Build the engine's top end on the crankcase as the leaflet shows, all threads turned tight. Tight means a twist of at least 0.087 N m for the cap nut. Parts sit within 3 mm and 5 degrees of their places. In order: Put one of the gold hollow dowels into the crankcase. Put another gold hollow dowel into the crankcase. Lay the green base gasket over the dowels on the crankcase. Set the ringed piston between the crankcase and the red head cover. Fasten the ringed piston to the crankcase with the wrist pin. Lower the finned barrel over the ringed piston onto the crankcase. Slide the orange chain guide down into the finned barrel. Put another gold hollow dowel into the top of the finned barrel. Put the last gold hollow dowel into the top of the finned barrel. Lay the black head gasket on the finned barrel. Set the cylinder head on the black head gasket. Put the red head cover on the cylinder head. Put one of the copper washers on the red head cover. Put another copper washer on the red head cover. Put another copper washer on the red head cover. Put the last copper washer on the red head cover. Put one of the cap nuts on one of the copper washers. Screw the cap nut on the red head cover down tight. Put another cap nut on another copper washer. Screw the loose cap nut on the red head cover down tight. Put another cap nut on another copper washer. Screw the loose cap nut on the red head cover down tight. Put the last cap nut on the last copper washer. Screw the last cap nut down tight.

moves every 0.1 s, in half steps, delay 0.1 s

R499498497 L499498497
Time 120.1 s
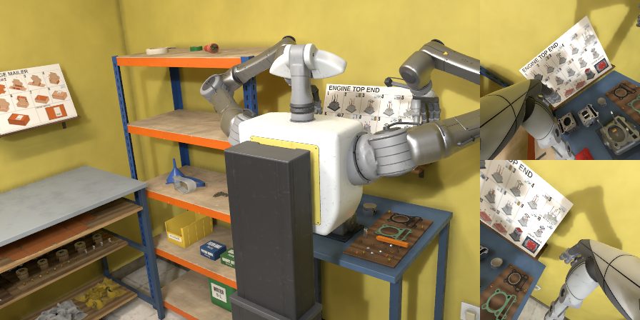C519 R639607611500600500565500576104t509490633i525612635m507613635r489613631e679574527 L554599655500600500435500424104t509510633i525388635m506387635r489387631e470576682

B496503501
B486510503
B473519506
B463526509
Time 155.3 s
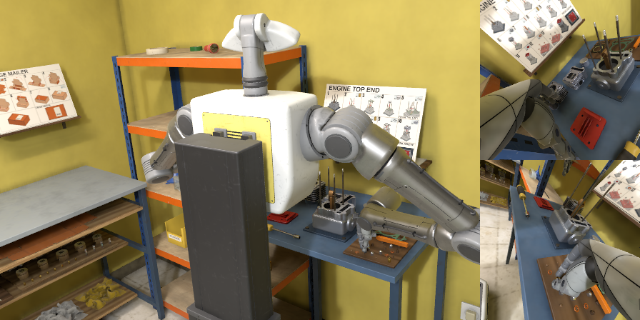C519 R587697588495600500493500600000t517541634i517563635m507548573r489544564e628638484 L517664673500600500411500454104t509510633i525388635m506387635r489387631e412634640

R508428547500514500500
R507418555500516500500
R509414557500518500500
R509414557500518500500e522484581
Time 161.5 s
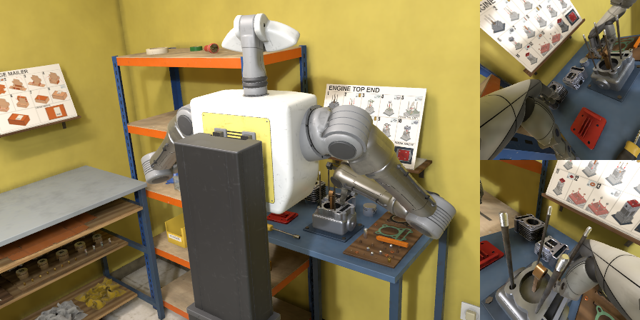C519 R581681643475596512542500591002t517538634i517567635m507547572r489545563e618647532 L517664673500600500411500454104t509510633i525388635m506387635r489387631e412634640

R501484496
R501466496t499494501
R499444496t500498500m500500502r500499503e517476518
R499430497t500501499i500501500m500500505r500499505e522468524
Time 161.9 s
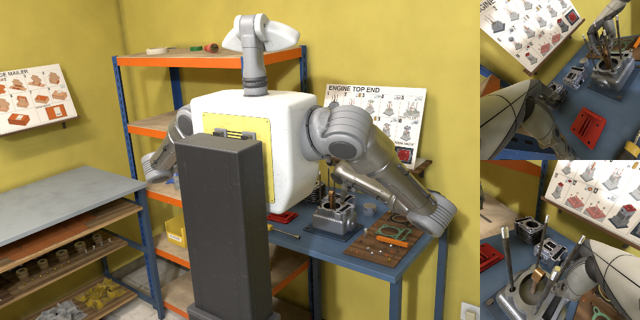C519 R581674642475596512542500591009t515532635i517566635m507547572r490545564e620645534 L517664673500600500411500454104t509510633i525388635m506387635r489387631e412634640

R501422498m500500506r500499506e521468526
R501420498m500500505r500500505e520466530
R499422497t500501500r500500503
R501422498m500500502
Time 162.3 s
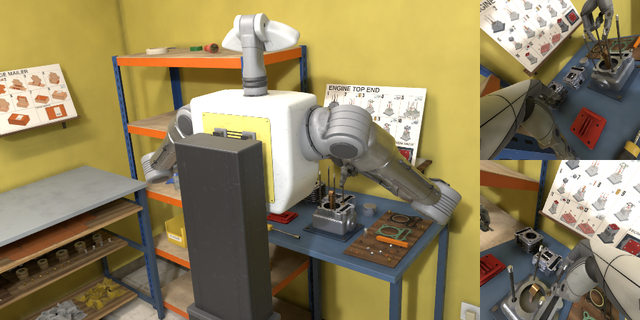C519 R581657642475596512542499591007t516533634i517567635m507547579r490544570e624638539 L517664673500600500411500454104t509510633i525388635m506387635r489387631e412634640

R501422496
R501428496
R499448497r500500501
R499466497
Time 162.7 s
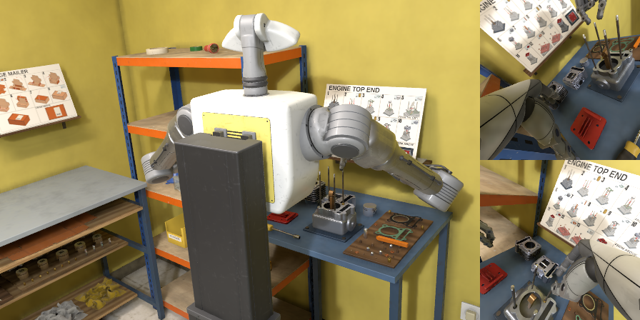C519 R581643642475596512542500591007t516534634i517567635m507547580r490544571e627632544 L517664673500600500411500454104t509510633i525388635m506387635r489387631e412634640

R501480498
hold
R501496496
hold
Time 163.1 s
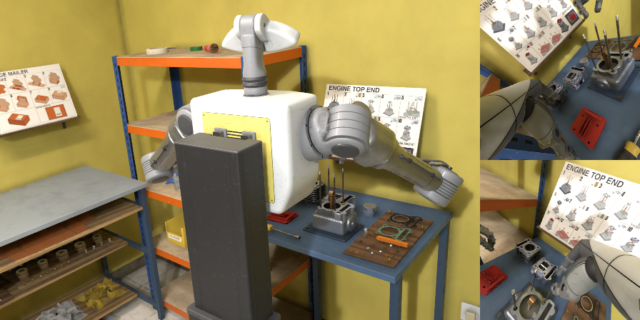C519 R581640642475596512542500591007t516534634i517567635m507547580r490544572e628630545 L517664673500600500411500454104t509510633i525388635m506387635r489387631e412634640

hold
hold
R515510492499502497500t500498500i500502500
R535526488499504497500
R556542483497506497500e516506457
